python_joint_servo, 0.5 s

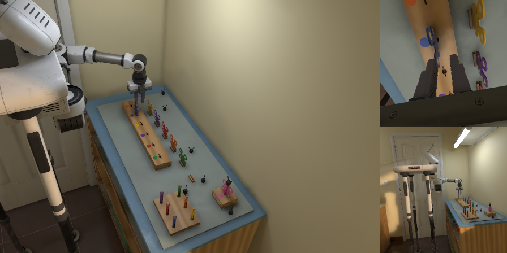R joints -90 102 87 120 79 87 61, 605 204 138, 0 1 -100, 100 -1 0, 20. Torso joints 620. Base. Camera 155 -1020 1117, 40 64 -66, 88 -46 9
arm.servo_j([-1.564, 1.772, 1.521, 2.088, 1.376, 1.522, 1.058])
arm.gripper.move(0.020)
torso.move(0.620)
base.move(0.000, 0.000, 0.000)

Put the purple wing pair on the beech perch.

arm.servo_j([-1.299, 1.773, 1.570, 1.965, 1.388, 1.502, 0.914])
